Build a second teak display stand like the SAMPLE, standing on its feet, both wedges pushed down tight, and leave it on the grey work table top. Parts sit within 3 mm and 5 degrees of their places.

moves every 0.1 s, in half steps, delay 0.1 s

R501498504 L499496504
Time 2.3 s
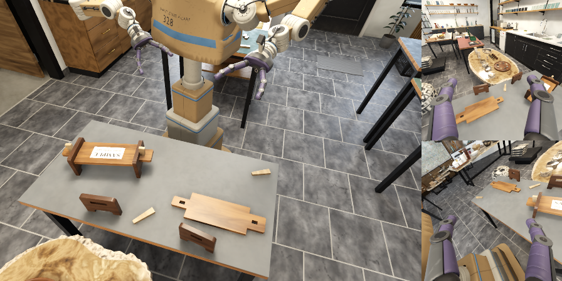C547 R451632483557550435418536456126t500426646i500574647e361603551 L529600399440529425422499562126t500575646i500426647e606550484

Lt500502499i500498499
Lt500510494i500490495
Lt500519488i500480489
Lt500522484i500476485
Lt500518486i500481487
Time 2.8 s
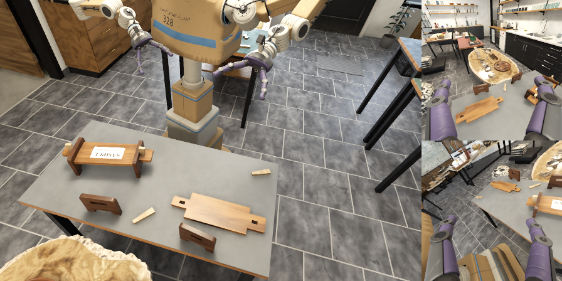C547 R451632483557550435418536456126t500426646i500574647e361603551 L529600400440529425422499562126t500589637i500412640e606550484

R498498502 Lt500509492
Li500496496
Lt500500499
hold
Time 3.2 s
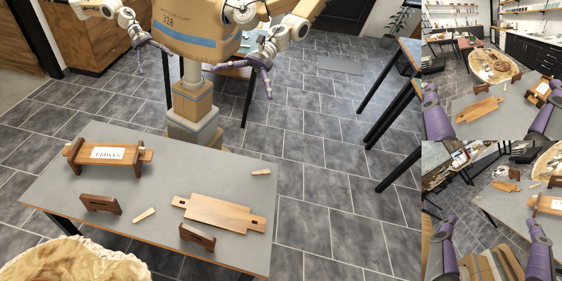C547 R451632483557550435418536456126t500426646i500574647e361603551 L529600400440529425422499562126t500602627i500398629e606550484

Rt500498499i500503499
Rt500490494i500510495
Rt500481488i500520489
Rt500477483i500524484
Rt500483486i500519486
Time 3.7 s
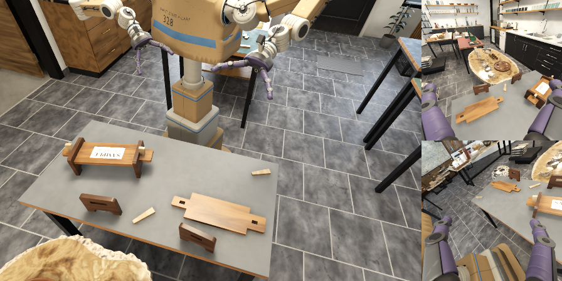C547 R451632483557550435418536456126t500415640i500583642e361603551 L529600400440529425422499562126t500601626i500398629e606550484

hold
hold
hold
hold
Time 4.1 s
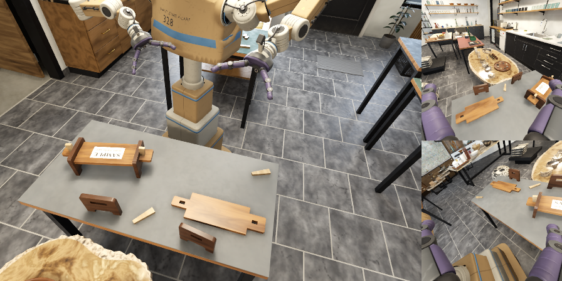C547 R451632483557550435418536456126t500398626i500601629e361603551 L529600400440529425422499562126t500601626i500398629e606550484

B502502502
B508506508
B516511516
B524517523
B531522529
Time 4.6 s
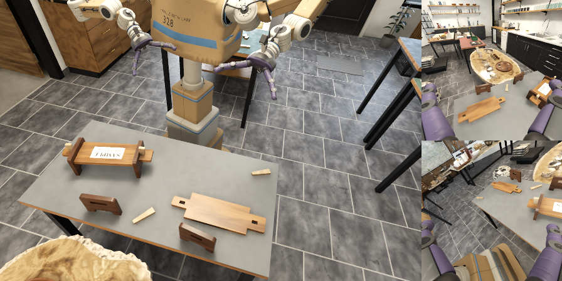C547 R453632478559550436419536454126t500398626i500601629e361603544 L532600397442529424420499560126t500601626i500398629e608550482

R501498496 B536526535
B541530540
B543531541
L502498502 B544532542
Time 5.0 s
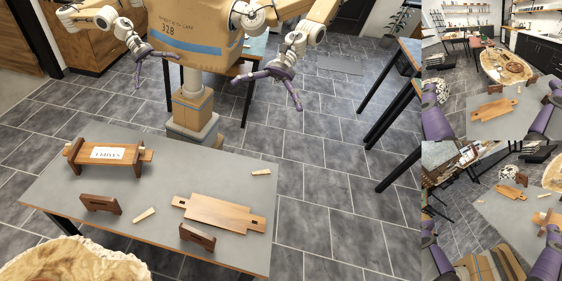C547 R460632455565550442424536446126t500398626i500601629e362603511 L548600383450529418414499552126t500601626i500398629e614550476

B544532542
B543531541
B539528538
B534525533
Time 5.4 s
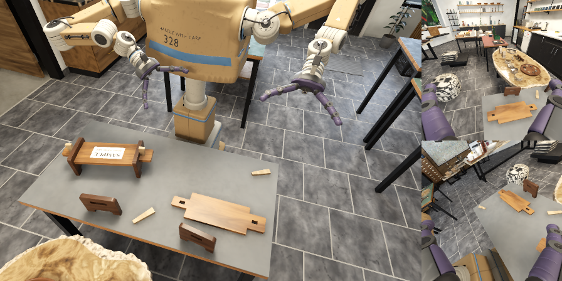C547 R473632429572550451432536437126t500398626i500601629e368603473 L569601368461529413409499540126t500601626i500398629e623550469

B527520526
B520515520
B512508512
hold
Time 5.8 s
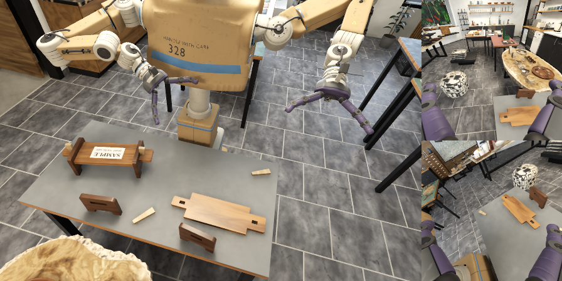C547 R483632413575550457437536431126t500398626i500601629e375603448 L584601360468529410405499533126t500601626i500398629e629549466

hold
hold
hold
hold
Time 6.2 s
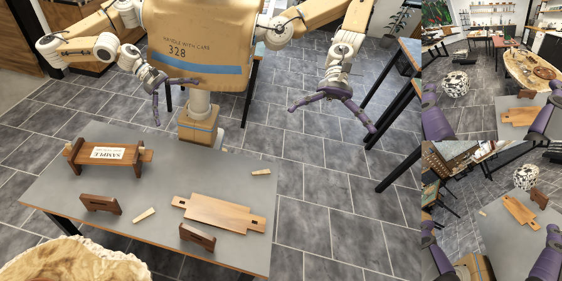C547 R484632412576550458438536430126t500398626i500601629e376603445 L585600360469529409405499532126t500601626i500398629e630550466

hold
L499496504
hold
hold
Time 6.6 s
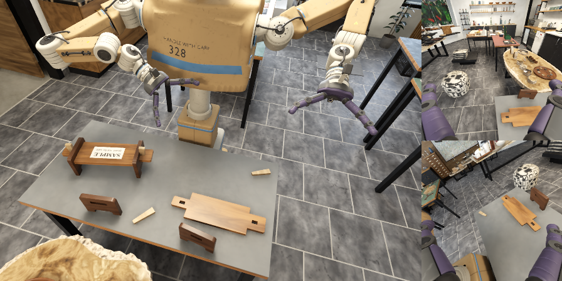C547 R484632412576550458438536431126t500398626i500601629e376603445 L585601359469529410405499532126t500601626i500398629e630550465

hold
hold
Le511524508
Le519546517
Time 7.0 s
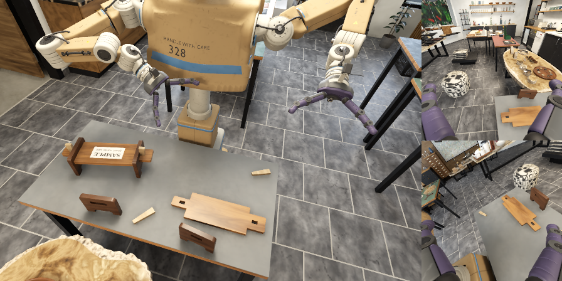C547 R484632412576550458438536431126t500398626i500601629e376603445 L585601360469530410405499532126t500601626i500398629e630550466

Le521552517
Le518550512
Le516550510
Le513550506
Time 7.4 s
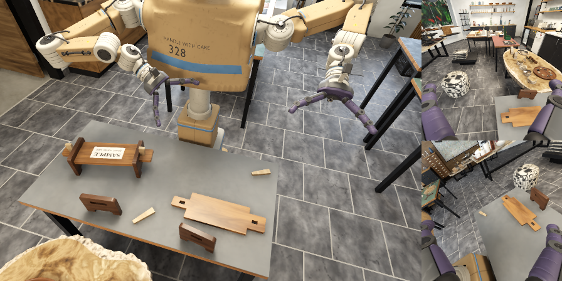C547 R484632412576550458438536431126t500398626i500601629e376603445 L585600360469529409405499532126t500601626i500398629e634560469

Rt500503502i500497502 Lt500498502i500503502e513548506
R496500501504504499500t500512510i500487508 L496500503503498504500t500488510i500513508
R492504497510508497500t500512510i500487508 L492504501507496509500t500488510i500513508
R482508488519514495500t500512510i500488508 L485514496515494520500t500487510i500512508
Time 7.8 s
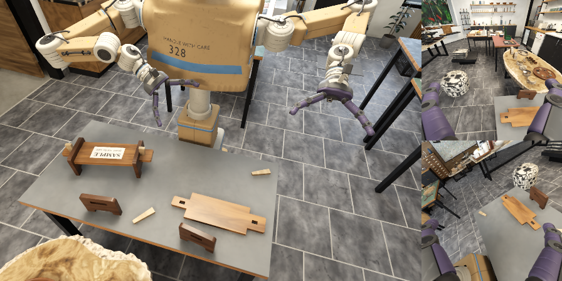C547 R484632411575550458436538433126t500406632i500594634e376603445 L585601360469530410405496531126t500594633i500406634e636569471

R471514480529524492500t500505503i500494503 L479522493521488531500t500488508i500510507
R462522473541536488500t500501501i500499501 L472532488529482544500t500489507i500513508
R455528466553546486500t500506503i500491504 L464542487538476555500t500490507i500513508
R450530461556552484500t500516507i500475509 L461546483543470558500t500499501i500502501
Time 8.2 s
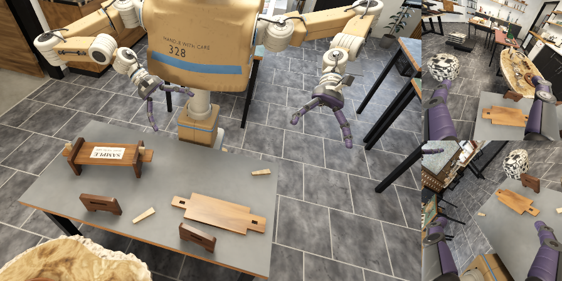C547 R477637406570556456429557459126t500413638i500586639e374602447 L580608357469538413408466518126t500580643i500419643e637569463

R446532459556558484500t500501501i500499501 L461548481543466560500t500493502i500514505
R444534460554562482500t500499501i500504500 L459550484543462560500t500498501i500504502
R446532461552562482500t500493497i500512496 L461550483545460560500t500498501
R448532461550564483500 L461548483545458558500t500497501i500508503
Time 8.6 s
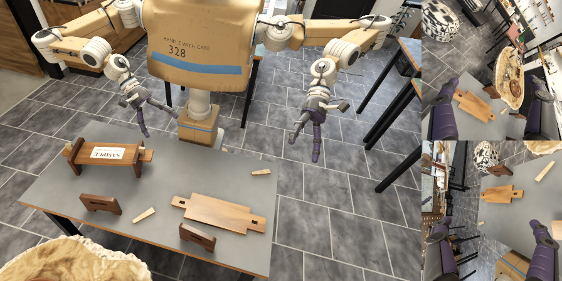C547 R465645397558567454433572519126t500418642i500580643e373600448 L571619353470552420433429478126t500574646i500428647e637574445

R448532459546566481500 L461550483542454554500t500501500i500499500
R448534459545568479500 L459552482544450552500t500501500i500498499e461568401
R446534459543570479500 L459550482544448552500t500501500
R446532459538572482500 L459548484541448548500t500499500
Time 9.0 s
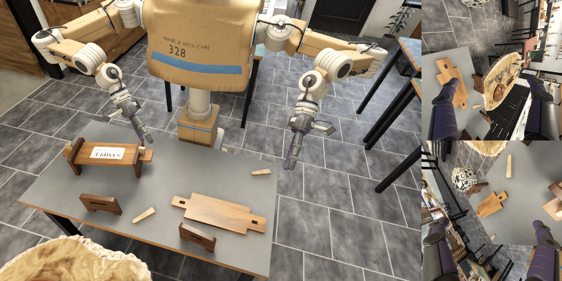C547 R454652387546575453467563570126t500415640i500584641e374599447 L563631348472565430480424438126t500575646i500428647e632588425

R448532459536572483500 L459552484541444547500
R450532461532572481500e515500480 L459550484541442543500e446524433
R448534459530576482500 L460550486541440543500e447502439
R448530459528576482500 L462548489540440539500e452496448
